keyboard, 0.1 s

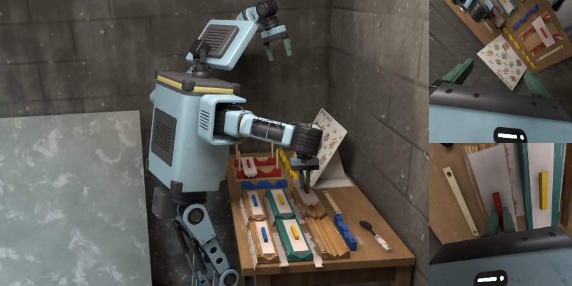R 337 793 1737, 0 99 -15, -100 -1 -4, 12. L 270 288 1997, 24 96 -15, -55 26 79, 110. Base. Camera 877, -2 32 95, 100 5 0

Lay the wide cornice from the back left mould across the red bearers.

R> a17 r3 w16 x12
